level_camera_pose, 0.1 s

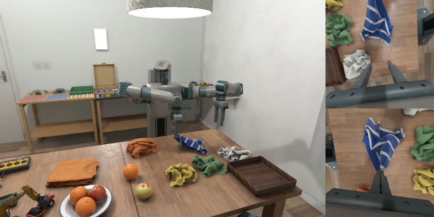R 94 603 1228, 1 100 0, 14 0 -99, 2. L 391 533 1294, 0 100 0, -29 0 96, 60. Base. Camera 712, 0 32 95, 100 0 0
R524651557501600500514500401002 L598633574500600500471500596060 B500500500

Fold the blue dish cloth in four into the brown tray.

R523651557500600500513500401001 L598633573500600500471500596060
